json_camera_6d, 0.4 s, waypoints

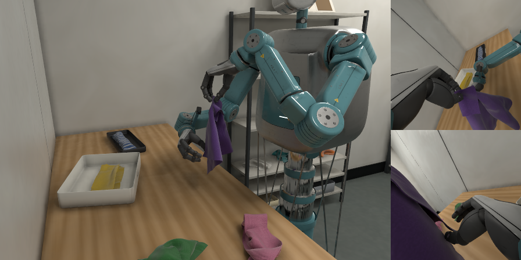R 26 79 1001, 70 50 -52, -68 22 -70, 36, tips 15 21 124, 21 73 125, 4 73 125. L 61 -102 971, -17 91 37, 87 31 -38, 0, tips 16 -41 123, 20 -57 125, 4 -56 124. Base. Camera 532, -2 -96 -29
{"right": {"position": [0.026, 0.079, 1.001], "rotation": [0.234, -0.840, -0.491, -0.678, 0.221, -0.701], "gripper": 0.036, "thumb": [0.015, 0.021, 0.124], "index": [0.021, 0.073, 0.125], "middle": [0.004, 0.073, 0.125]}, "left": {"position": [0.061, -0.102, 0.971], "rotation": [0.459, -0.261, 0.849, 0.872, 0.314, -0.375], "gripper": 0.000, "thumb": [0.016, -0.041, 0.123], "index": [0.020, -0.057, 0.125], "middle": [0.004, -0.056, 0.124]}, "base": [0.000, 0.000, 0.000]}

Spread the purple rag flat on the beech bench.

{"right": {"position": [0.029, 0.078, 0.999], "rotation": [0.234, -0.839, -0.491, -0.680, 0.219, -0.700], "gripper": 0.025, "thumb": [0.015, 0.027, 0.124], "index": [0.021, 0.067, 0.125], "middle": [0.004, 0.069, 0.125]}, "left": {"position": [0.061, -0.102, 0.971], "rotation": [0.460, -0.261, 0.849, 0.872, 0.314, -0.376], "gripper": 0.000, "thumb": [0.018, -0.062, 0.113], "index": [0.020, -0.043, 0.118], "middle": [0.005, -0.051, 0.122]}, "base": [0.000, 0.000, 0.000]}
